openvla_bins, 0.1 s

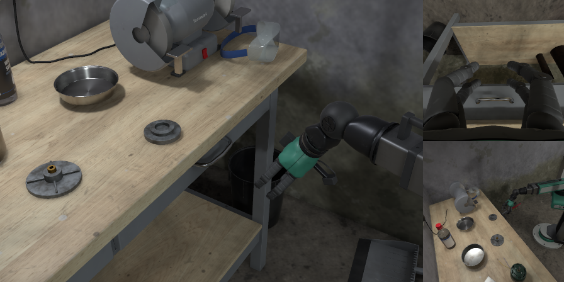R 137 89 1155, -43 52 74, -55 50 -67, 49, tips 18 -33 147, 18 32 147, -18 34 147, -18 -33 147. Camera 1509, -1 -81 -59

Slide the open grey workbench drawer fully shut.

done
